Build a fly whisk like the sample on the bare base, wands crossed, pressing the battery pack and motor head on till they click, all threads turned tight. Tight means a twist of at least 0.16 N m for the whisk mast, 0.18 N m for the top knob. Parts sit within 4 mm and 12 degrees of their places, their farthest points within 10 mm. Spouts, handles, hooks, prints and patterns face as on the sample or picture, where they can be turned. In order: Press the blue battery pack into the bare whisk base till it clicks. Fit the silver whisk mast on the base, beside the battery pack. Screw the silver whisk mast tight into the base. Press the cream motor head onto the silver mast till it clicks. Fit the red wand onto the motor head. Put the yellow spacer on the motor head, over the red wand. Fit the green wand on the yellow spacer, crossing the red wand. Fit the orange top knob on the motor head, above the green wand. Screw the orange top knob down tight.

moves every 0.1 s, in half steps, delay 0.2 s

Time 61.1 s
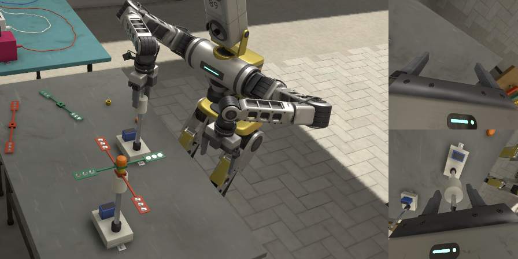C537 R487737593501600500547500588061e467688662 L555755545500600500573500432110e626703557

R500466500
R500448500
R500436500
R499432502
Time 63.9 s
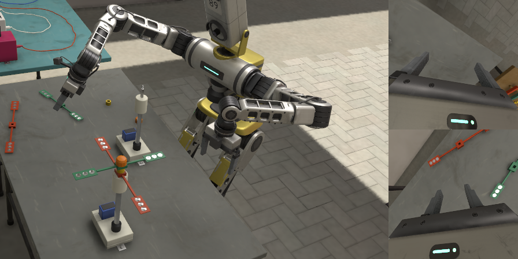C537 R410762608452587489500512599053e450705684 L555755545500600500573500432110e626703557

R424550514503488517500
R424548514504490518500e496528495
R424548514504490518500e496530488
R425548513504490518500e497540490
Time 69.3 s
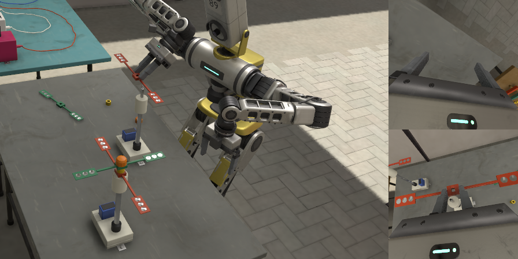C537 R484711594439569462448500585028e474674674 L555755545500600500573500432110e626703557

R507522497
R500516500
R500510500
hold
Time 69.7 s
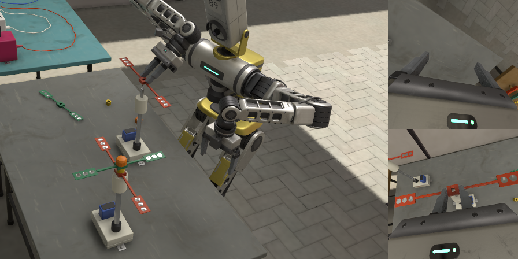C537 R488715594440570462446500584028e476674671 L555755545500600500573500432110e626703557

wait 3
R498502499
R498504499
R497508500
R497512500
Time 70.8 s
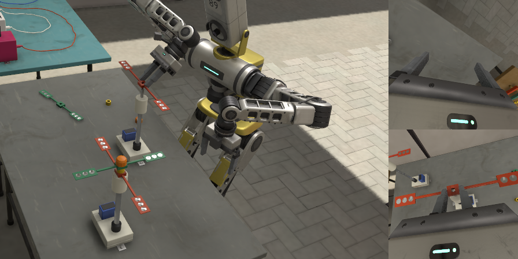C537 R487718593439570462446500584028e475675670 L555755545500600500573500432110e626703557

R500540500
R500538500e499506492
R501528498
R500514500
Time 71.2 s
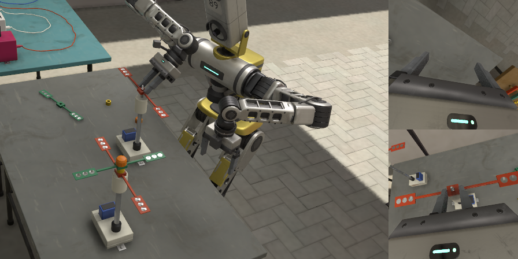C537 R487727594440570462446500584028e474677668 L555755545500600500573500432110e626703557

R500506500
hold
hold
R500502500500500500519
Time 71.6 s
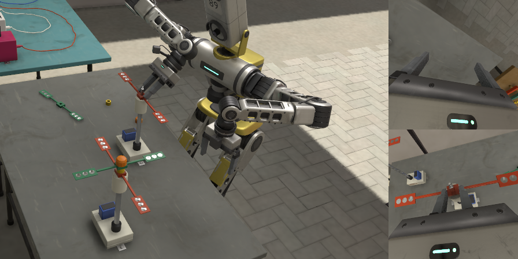C537 R488729593440570461446500584028e474677667 L555755545500600500573500432110e626703557

hold
hold
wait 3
R500496500 L500496500
R500486500e502486501 L500488500e500486500
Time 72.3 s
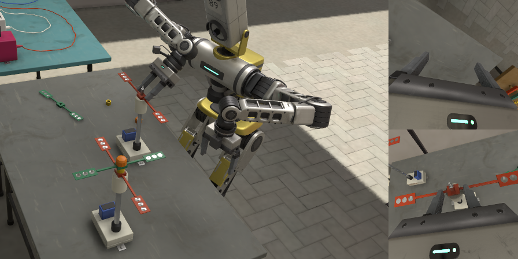C537 R488730593439570461446500584047e474677667 L555755545500600500573500432110e626703557

R500472500e500472500 L500474500e500472500
R500460500e500460500 L500460500e500460500
R500452500e502456501 L500450500e500456500
R500448500e500454503 L500448500e499454502
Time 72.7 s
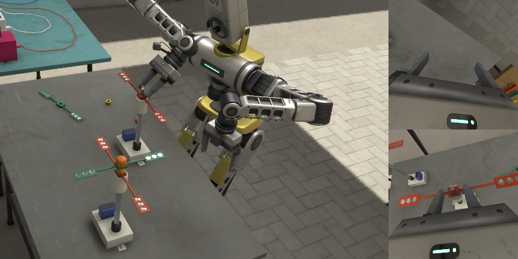C537 R488724593440570461446500584047e474672668 L555750545500600500573500432110e626698557

R500450500e500456503 L500450500e499454502
R500458500e500458500 L500460500e500458500
R500458500e500458500 L500460500e498460499
R500460500e500458500 L500458500e500458500
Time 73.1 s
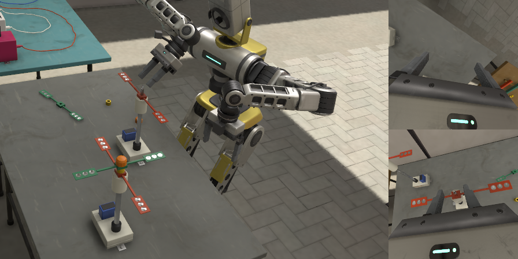C537 R488715593440570461446500584047e474665668 L555740545500600500573500432110e626690558

R500460500e500458500 L500458500e500458500
R500460500e500458500 L500458500e500458500
R500458500e500458500 L500460500e500458500
R500460500e500460500 L500460500e500458500
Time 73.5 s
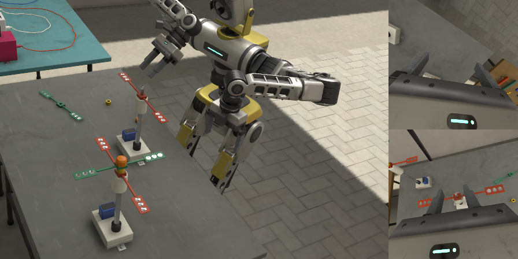C537 R488706593440570461446500584047e474656668 L555732545500600500573500432110e626681558

R500462500e498460499 L500462500e498460499
R498466499e500460497 L500466500e500460497
R500476500e498466496 L500476500e501468498
R500490500
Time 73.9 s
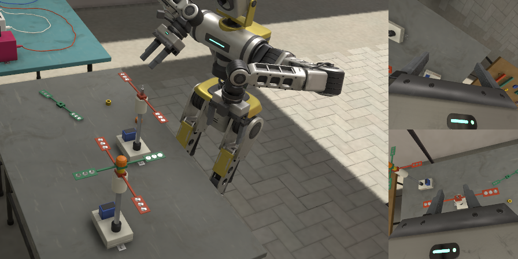C537 R488697593440570461446500584047e474647668 L555723545500600500573500432110e626672557

hold
hold
hold
hold
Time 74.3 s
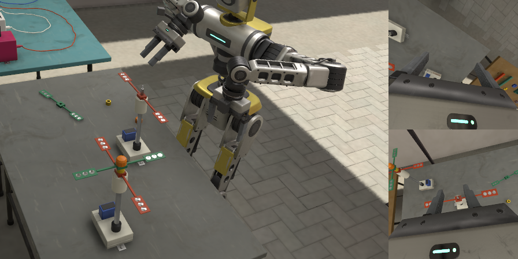C537 R487695593440570461446500584047e474643667 L555721545500600500573500432110e626668557

R499502504
R495506511500502497500
R486516527502502494500
R479528544503504490500
R468542566503506485500
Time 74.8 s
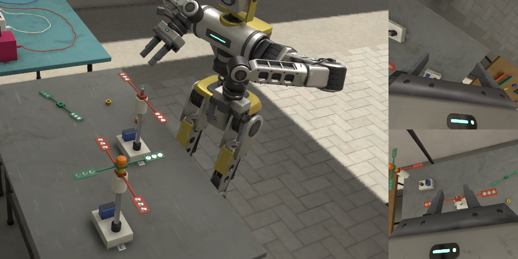C537 R487696594440570462447501585047e473643668 L555721545500600500573500432110e626668557

R459552581504508481500
R451558593503510478500
R450562597506510477500e447546599
R452564598506510477500e456552606
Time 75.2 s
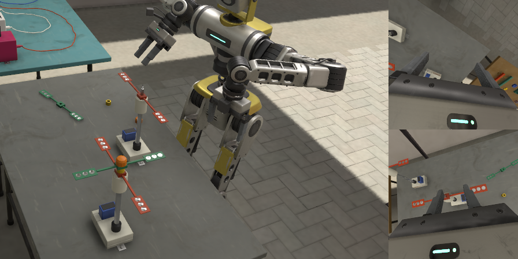C537 R481704607446577465450504587047e463648679 L555721545500600500573500432110e626668557

R452562598506512477500e464560612
R451562600508512479500
R451562600508512479500
R451562600508512479500
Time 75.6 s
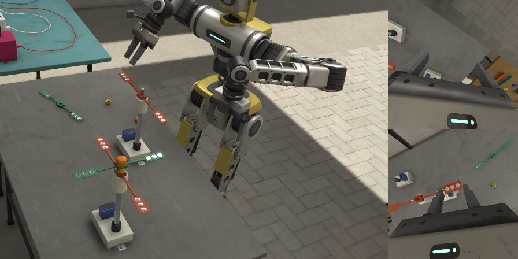C537 R470717628457586472458509590047e453660702 L555721545500600500573500432110e626668557

R452562598507512480500
R456566594509514480500
R459572586509514480500
R466584572509512480500
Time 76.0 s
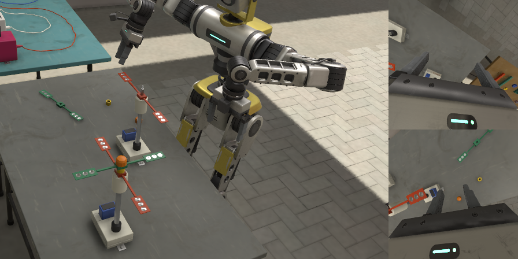C537 R460731649470593480467510594047e453679728 L555721545500600500573500432110e626668557

R475596556508512481500
R484608543511514481500
R490614532511514481500
R493618524510512483500
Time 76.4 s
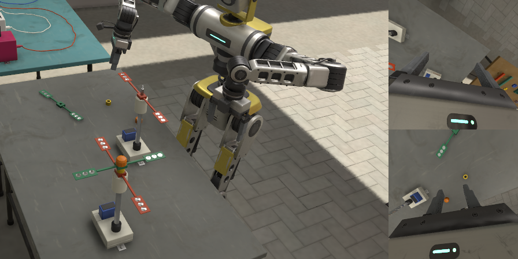C537 R452752666484598489479507597047e460693744 L555721545500600500573500432110e626668557

R492614521509512484500
R494600518506510487500e481512472 Le500500500
R496582512504506491500e485516472
R500558507503504495500e488514479
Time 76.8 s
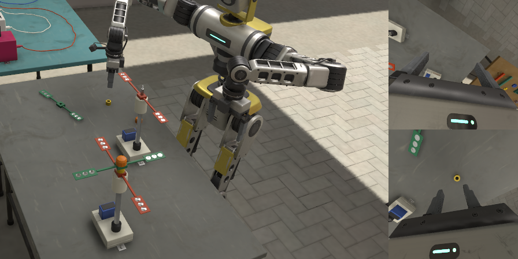C537 R451774671495600497488503599047e457694740 L555721545500600500573500432110e626668557

R498534503
R499516502
R500506500
hold
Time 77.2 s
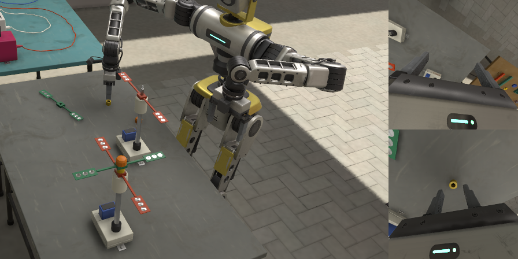C537 R450787673500600500491500600047e454696735 L555721545500600500573500432110e626669557

hold
hold
R500506500
R500516500501500498500
R500528500
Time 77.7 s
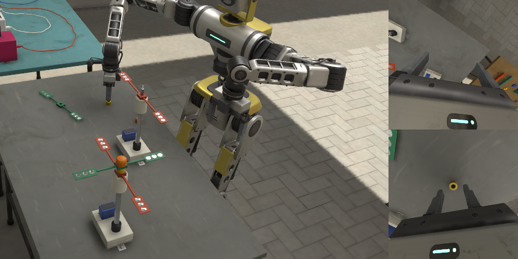C537 R450788672499600500491500600047e454697735 L555721545500600500573500432110e626669557

R500534500
R502532501
R500526500
R500518500
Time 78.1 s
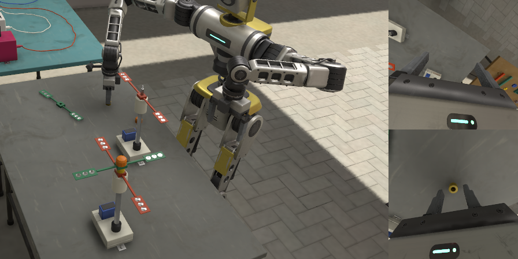C537 R450793672500600500491500600047e453698732 L555721545500600500573500432110e626669557

R500510500500500500471
hold
hold
hold
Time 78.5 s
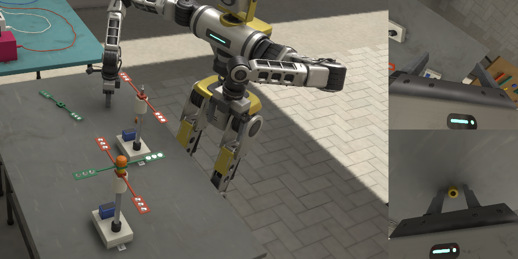C537 R450797673500600500491500600039e452699730 L555721545500600500573500432110e626669557

hold
R500496500
R500490500
R502474497
R506456495
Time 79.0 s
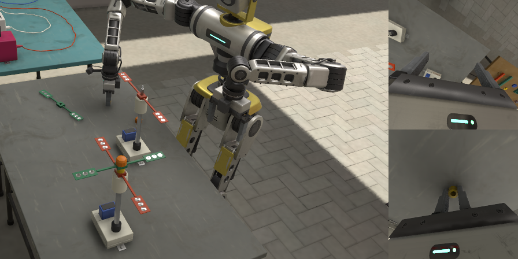C537 R450797672500600500491500600021e452699730 L555721545500600500573500432110e626669557

R518434488
R529418479
R545410468
R556408459500502500500
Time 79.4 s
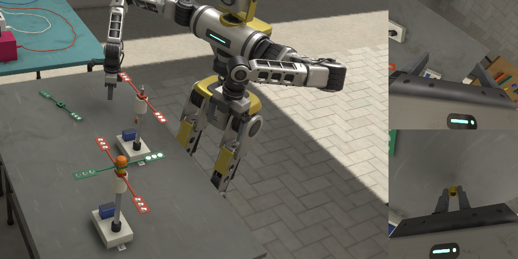C537 R453786671500600500491500600021e454697734 L555721545500600500573500432110e626669557

R565406453
R569408451e479470453
R567410447
R562410444501502498500
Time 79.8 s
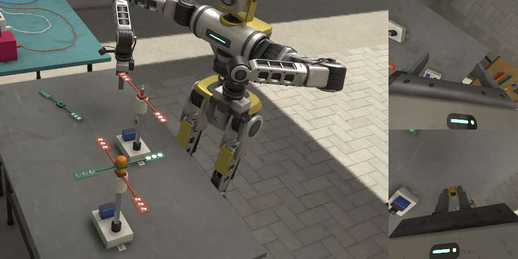C537 R467763661500600500492500600021e451692729 L555721545500600500573500432110e626668557

R554416435
R544420424
R532424410
R523428401498502499500e501448395
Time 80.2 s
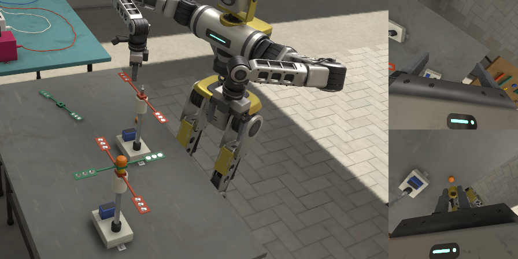C537 R477747649500600500493500600021e447686717 L555721545500600500573500432110e626668557

R517432397
R515432396500502500500
R515432396
R515432396
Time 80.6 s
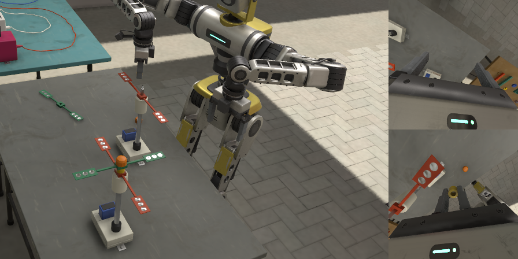C537 R482732628500600500494500600021e447675694 L555721545500600500573500432110e626668557

R514436397497502500500
R513442402
R510458417
R508476434
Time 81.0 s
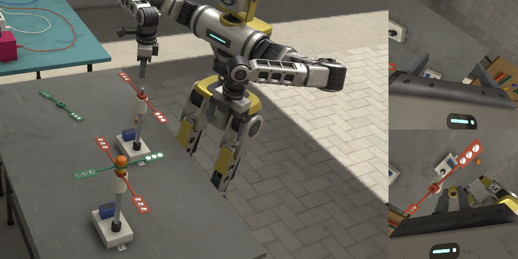C537 R486717606500600500495500600021e454668673 L555721545500600500573500432110e626668557

R504498456
R502514477
R501520491500502500500
R500516497
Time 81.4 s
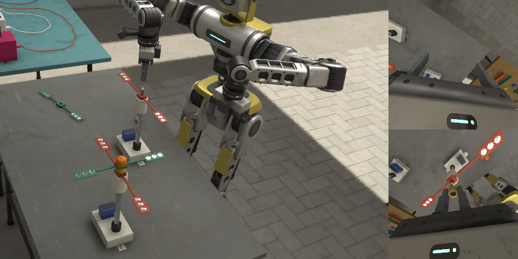C537 R487714594500600500495500600021e461666661 L555721545500600500573500432110e626668557

R500510500500500500500
hold
hold
hold
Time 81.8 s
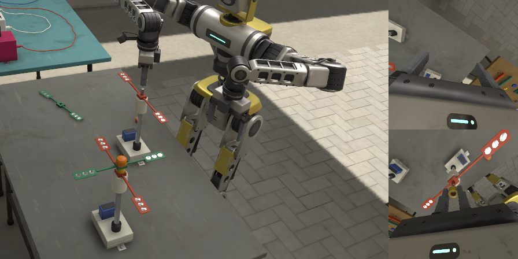C537 R488717593500600500496500600021e461667660 L555721545500600500573500432110e626668557

hold
R500502500
R499504502
R497508500
R497510500
R499512502
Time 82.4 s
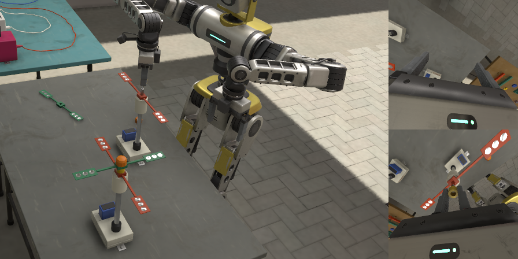C537 R487717593500600500496500600021e461667660 L555721545500600500573500432110e626668557

R500514500
R500512500
R500510500
hold
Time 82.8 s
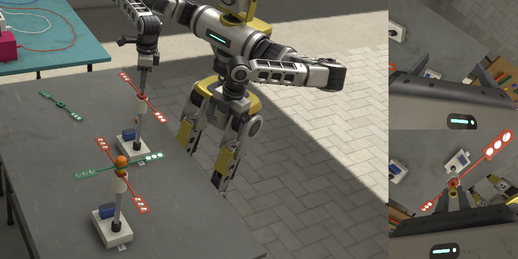C537 R487720593500600500496500600021e460668660 L555721545500600500573500432110e626668557

hold
R500500500
hold
R500502500
R500506500
R500510500
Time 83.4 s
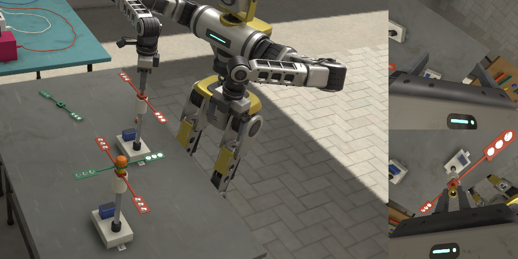C537 R487721593500600500496500600021e460669660 L555721545500600500573500432110e626668557

R500518500
R500526500
R500528500
R500524500
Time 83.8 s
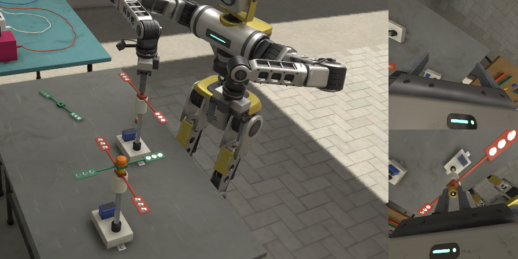C537 R487725593500600500496500600021e460671660 L555721545500600500573500432110e626668557

R500518500
R500510500
R500504500
hold
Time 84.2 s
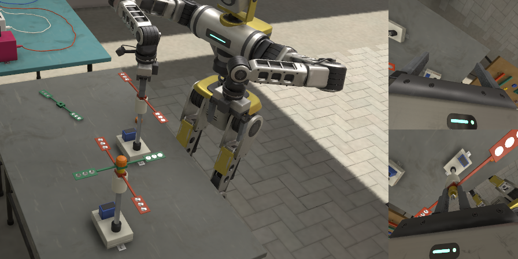C537 R487728593500600500496500600021e459672660 L555721545500600500573500432110e626668557

hold
R500502500500500500519
hold
hold
hold
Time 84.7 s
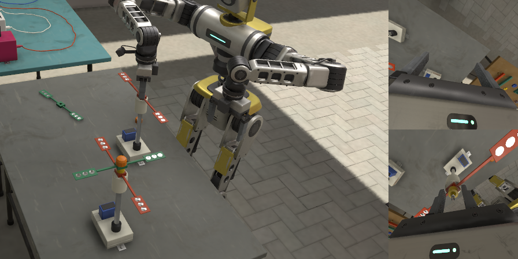C537 R487729593500600500496500600040e459673660 L555721545500600500573500432110e626668557

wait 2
R500496500
R500492500
R500478500
R499466502
R495454504
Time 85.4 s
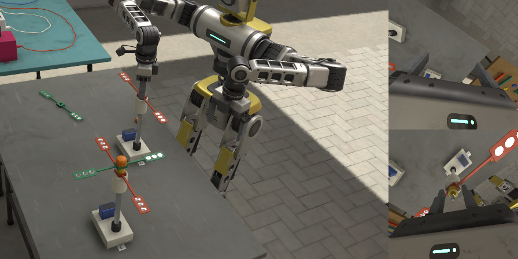C537 R487728593500600500496500600040e459672660 L555721545500600500573500432110e626668557

R489448509500502500500
R473456520500506500500
R455472536500510500500e482484543
R433492553500514500500e470496562
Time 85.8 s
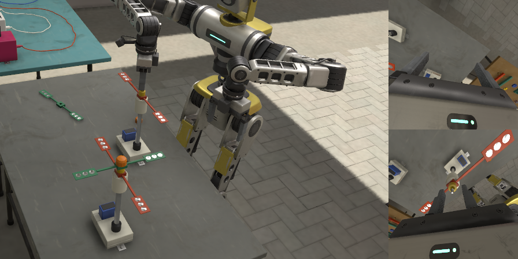C537 R485718595500600500497500600040e459668663 L555721545500600500573500432110e626668557

R418510564500518500508e464506578
R409524570500520500500e464520582
R407532572500520500500e467526584
R413546571503520500500
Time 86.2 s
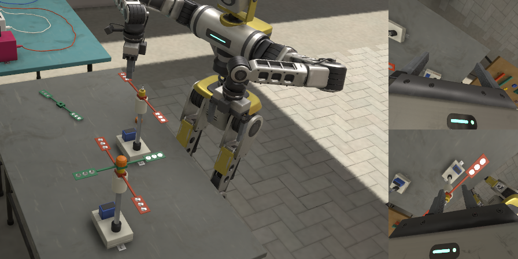C537 R473716604500600499506501600040e454667674 L555721545500600500573500432110e626668557

R418556564502520501500
R423568560500520500500
R426576560500520500500
R427582558500520500500
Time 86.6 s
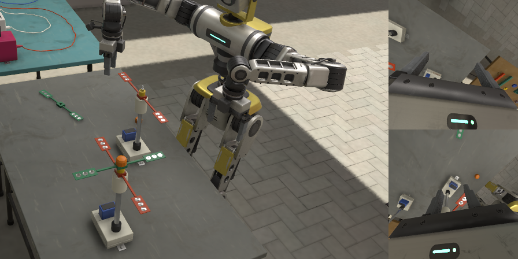C537 R454726619500600500521500598048e448674691 L555721545500600500573500432110e626668557

R428584557502520501500
R428584557502520501500
R428582557500520500500
R428582557500520500500e501528530
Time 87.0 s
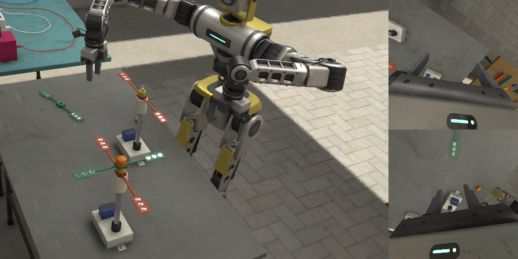C537 R438743631500600500535500594048e446683703 L555721545500600500573500432110e626668557

R428584557500520500500e501524520
R429584555499520502500
R429582555499520502500
R432582555502520501500
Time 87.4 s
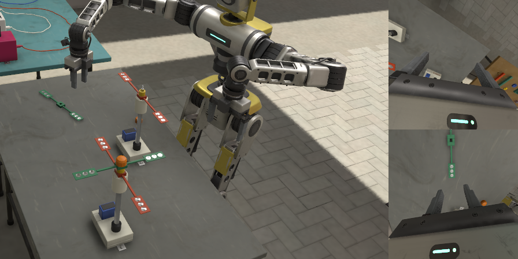C537 R421763645501600500550500586048e446691711 L555721545500600500573500432110e626668557

R437580551502518501500
R449574540499514502500
R463562528499510502500
R478546517
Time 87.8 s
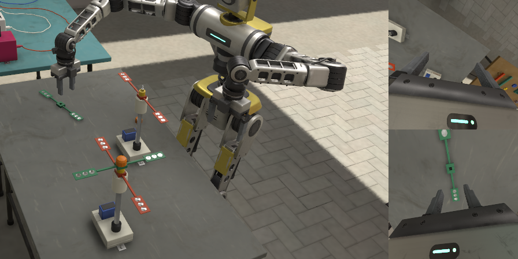C537 R408778655501600501561499579048e446696710 L555721545500600500573500432110e626668557

R490530507500504500500
R496514502
R498506499
hold
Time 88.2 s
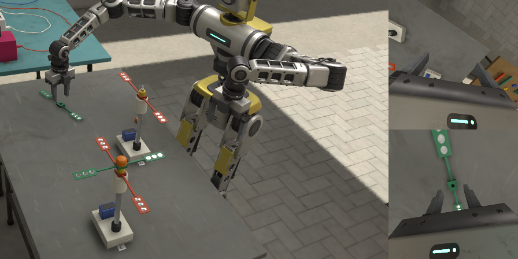C537 R403789659500600500565500576048e446702707 L555721545500600500573500432110e626668557

hold
hold
R500508500
R503520500
R503532500
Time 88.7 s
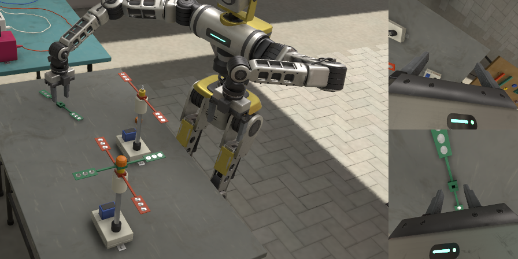C537 R403790659500600500565500576048e446702707 L555721545500600500573500432110e626668557

R501536498
R500528497
R500516500500500500471
R500506500
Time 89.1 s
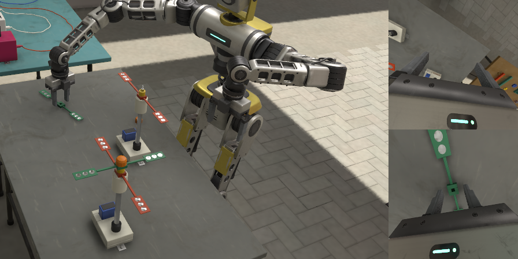C537 R403795659500600500565500576048e446705705 L555721545500600500573500432110e626668557

hold
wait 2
R500498500
R500490500
R501474498500498500500
